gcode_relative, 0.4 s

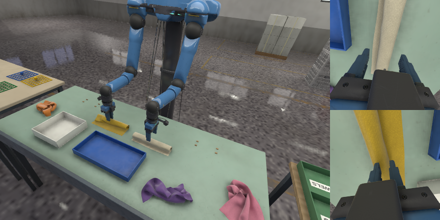R 516 -183 66, 1 0 -100, 100 0 1, 22. L 536 176 84, 0 0 -100, -100 1 0, 70. Base. Camera 1198 520 824, -75 -31 -58, -42 90 8

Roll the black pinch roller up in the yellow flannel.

T1 G91 G1 X-37.0 Y0.0 Z-1.3
